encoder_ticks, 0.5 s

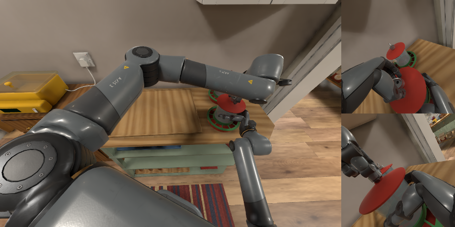R joints 2 12 -21 108 9 -28 84, 625 -73 852, 46 85 -26, 88 -48 0, 96, tips 17 -14 121, 29 107 123, 6 101 125, -17 100 122. L joints 92 28 -81 90 59 -89 102, 623 -70 943, -1 -2 -100, -94 -34 2, 33, tips 17 -22 123, 26 -71 124, 6 -71 124, -13 -40 66. Torso joints 555. Base. Head 25 49. Camera 120 33 1311, 59 27 -76, 42 -91 0
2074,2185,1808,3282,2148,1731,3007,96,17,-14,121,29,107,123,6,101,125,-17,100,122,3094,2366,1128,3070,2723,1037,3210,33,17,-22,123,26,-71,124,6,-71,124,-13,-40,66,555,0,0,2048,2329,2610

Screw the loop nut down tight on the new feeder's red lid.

2074,2183,1807,3279,2147,1732,3006,87,13,-1,123,28,88,128,6,96,124,-17,95,123,3165,2214,1093,2845,2864,862,3484,16,18,-36,121,25,-64,123,6,-63,122,-13,-40,65,553,0,0,2048,2328,2610
